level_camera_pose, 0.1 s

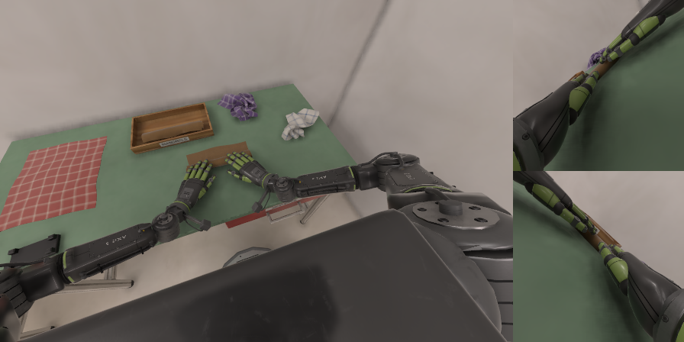R -56 614 352, -35 88 33, -65 -48 59, 30, tips 55 104 74, 26 143 97, 4 154 101, -18 145 98, -40 123 85. L -202 614 299, 8 88 46, -18 47 -86, 31, tips 55 -104 75, 26 -143 97, 4 -156 99, -18 -146 96, -40 -123 85. Base. Head -18 58. Camera 1433, 0 85 53, 100 0 0
R486653338465588533435452559030t500500500i500500500m500500500r500500500l500500500 L449654325508588546482547414031t500500500i500500500m500500500r500500500l500500500 B500500500 E500500

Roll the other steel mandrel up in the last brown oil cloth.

R486654338466588532434453559027i501500500m501496505r501499501l500499501 L449654325508589545482546413030i500501501m500503503r501502503 E501500
